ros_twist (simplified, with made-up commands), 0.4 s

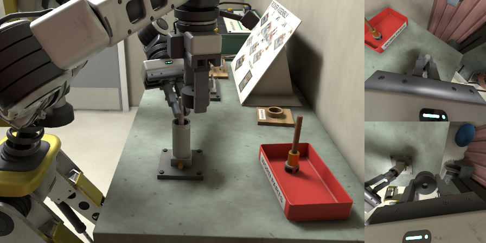R 382 -280 223, 0 0 -100, 23 -97 0, 49. L 359 -153 143, 29 -71 -64, -93 -38 0, 11. Base. Camera 350 -852 466, 1 89 -45, 100 -2 0

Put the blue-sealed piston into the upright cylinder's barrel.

right_twist: {linear: {x: 0.000, y: 0.000, z: 0.000}, angular: {x: 0.00, y: 0.00, z: 0.00}}
right_gripper: {position: 0.039}
left_twist: {linear: {x: -0.002, y: 0.002, z: -0.012}, angular: {x: 0.00, y: 0.00, z: 0.00}}
left_gripper: {position: 0.000}
cmd_vel: {linear: {x: 0.000, y: 0.000}, angular: {z: 0.000}}
